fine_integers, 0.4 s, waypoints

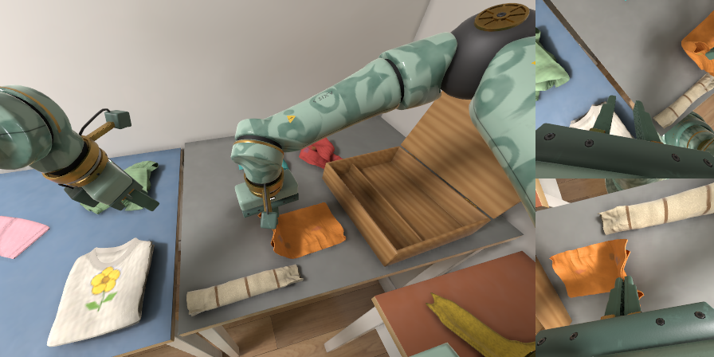R 428 -95 100, -1 -11 -99, -6 99 -11, 2. L 481 146 184, 22 -24 -94, -78 -62 -3, 29. Base. Head -14 46. Camera 173 -20 505, 68 -17 -72, -25 -97 0
42793,-9454,10015,966,-31267,1703,221,48064,14575,18426,26819,-13024,4722,2933,0,0,0,-2509,7982

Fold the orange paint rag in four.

43172,-14042,11737,971,-31361,127,75,48056,14547,18436,26827,-13029,4718,2933,-14,6,-1,-2481,7993
